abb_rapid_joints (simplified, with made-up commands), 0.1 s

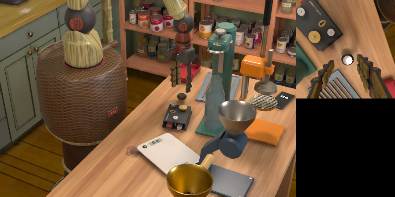R joints -35 3 41 110 0 25 -48, 372 244 90, 1 0 -100, -99 11 -1, 60. Torso joints 262. Camera 1482 -1096 1116, -59 60 -53, 72 70 -1
MoveAbsJ [-35.4,2.9,40.7,110.5,0.1,25.2,-48.3], v10, fine, tool0;
g_MoveTo 59.7;
Set_torso [262.5];

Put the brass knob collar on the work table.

MoveAbsJ [-31.3,2.9,39.9,109.9,-0.2,26.7,-34.2], v200, fine, tool0;
g_MoveTo 46.8;
